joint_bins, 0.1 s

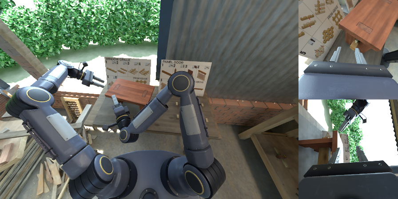R joints -25 64 43 121 22 -93 35, 408 188 265, 89 45 1, -1 0 100, 50. L joints 32 46 20 51 12 83 81, 601 330 222, 17 -69 -71, -97 -23 0, 44. Torso joints 561. Base. Camera 49 0 719, 62 -2 -78, -2 -100 0

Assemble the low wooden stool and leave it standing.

129 127 128 128 127 132 128 116 128 128 128 128 128 128 128 102 128 128 128 128
